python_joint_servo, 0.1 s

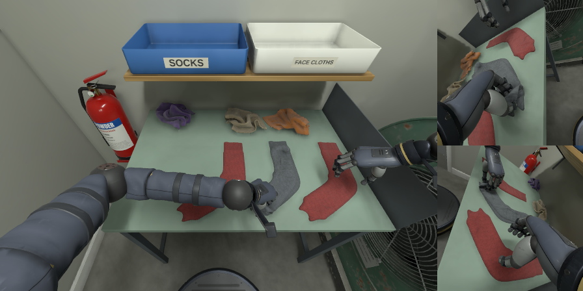R joints 62 88 -78 97 123 -57 -71, 429 -426 903, 0 0 -100, 42 91 0, 63, tips 15 8 124, 21 85 125, 4 86 125, -12 86 122, -28 88 109. L joints 58 11 -94 108 28 -62 49, 371 -146 817, 3 -4 -100, -56 83 -5, 14, tips 15 -31 124, 21 -61 125, 4 -59 125, -13 -54 122, -28 -57 109. Torso joints 691. Base. Head 0 49. Camera 128 0 1400, 66 0 -75, 0 -100 0
right.servo_j([1.090, 1.535, -1.363, 1.687, 2.154, -1.000, -1.246])
right.gripper.move(0.063)
right.move_thumb(0.015, 0.008, 0.124)
right.move_index(0.021, 0.085, 0.125)
right.move_middle(0.004, 0.086, 0.125)
right.move_ring(-0.012, 0.086, 0.122)
right.move_little(-0.028, 0.088, 0.109)
left.servo_j([1.005, 0.186, -1.641, 1.879, 0.480, -1.083, 0.860])
left.gripper.move(0.014)
left.move_thumb(0.015, -0.031, 0.124)
left.move_index(0.021, -0.061, 0.125)
left.move_middle(0.004, -0.059, 0.125)
left.move_ring(-0.013, -0.054, 0.122)
left.move_little(-0.028, -0.057, 0.109)
torso.move(0.691)
base.move(0.000, 0.000, 0.000)
head.move(0.000, 0.849)

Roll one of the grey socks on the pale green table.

right.servo_j([1.090, 1.534, -1.363, 1.686, 2.155, -1.000, -1.246])
right.move_thumb(0.015, 0.007, 0.125)
right.move_index(0.021, 0.086, 0.125)
left.servo_j([1.006, 0.180, -1.641, 1.869, 0.484, -1.080, 0.857])
left.gripper.move(0.005)
left.move_thumb(0.015, -0.036, 0.124)
left.move_index(0.021, -0.056, 0.125)
left.move_middle(0.004, -0.054, 0.125)
left.move_ring(-0.013, -0.048, 0.122)
left.move_little(-0.028, -0.051, 0.109)
head.move(0.002, 0.846)
